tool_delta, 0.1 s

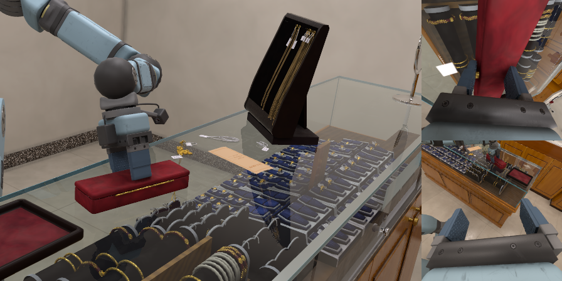R -802 149 924, 95 32 -5, 6 -32 -95, 94. L -107 383 858, 25 93 -28, 62 -38 -69, 52. Camera 421, 3 34 94, 99 -10 0

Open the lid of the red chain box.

R499502503500500500500 L500499511503500500490
